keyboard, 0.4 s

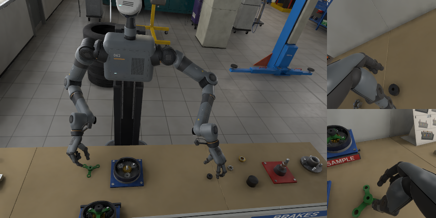R -298 983 744, 52 82 -25, -54 8 -84, 20, tips 17 21 124, 26 72 125, 6 44 75, -13 40 67. L 390 959 740, 0 100 -1, -62 1 79, 88, tips 17 7 124, 28 -96 127, 6 -99 125, -13 -40 67. Base. Camera 1034, 8 62 78, 99 -13 0

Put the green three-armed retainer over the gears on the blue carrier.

R> d22 f26 s8 z4 L> x24 thumb 0 -3 -1 index -1 12 0 middle 0 16 0
